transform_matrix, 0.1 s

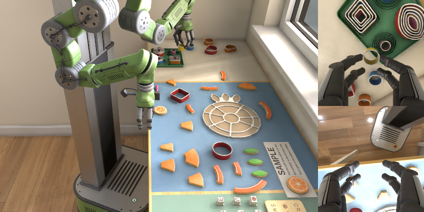R 239 -182 69, 0 0 -100, -33 95 0, 53, tips 18 -34 146, 18 35 146, -18 35 146, -18 -35 147. L 157 530 67, 1 0 -100, -94 33 -1, 35, tips 18 26 147, 18 -26 146, -18 -22 146, -18 23 146. Base. Camera 621 -1024 825, -29 75 -60, 93 38 2
right matrix: -0.945 -0.327 0.003 0.239 -0.327 0.945 -0.001 -0.182 -0.003 -0.002 -1.000 0.069; gripper: 0.053; thumb: 0.018 -0.034 0.146; index: 0.018 0.035 0.146; middle: -0.018 0.035 0.146; ring: -0.018 -0.035 0.147
left matrix: -0.332 -0.943 0.010 0.157 -0.943 0.332 0.001 0.530 -0.004 -0.009 -1.000 0.067; gripper: 0.035; thumb: 0.018 0.026 0.147; index: 0.018 -0.026 0.146; middle: -0.018 -0.022 0.146; ring: -0.018 0.023 0.146
base: 0.000 0.000 0.000

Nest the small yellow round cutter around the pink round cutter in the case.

right matrix: -0.945 -0.327 0.003 0.239 -0.327 0.945 0.000 -0.182 -0.003 -0.001 -1.000 0.069; middle: -0.018 0.034 0.146; ring: -0.018 -0.034 0.147
left matrix: -0.344 -0.939 0.000 0.128 -0.939 0.344 -0.003 0.525 0.002 -0.001 -1.000 0.066; gripper: 0.020; thumb: 0.018 0.024 0.145; index: 0.018 -0.023 0.146; middle: -0.018 -0.021 0.146; ring: -0.018 0.023 0.145
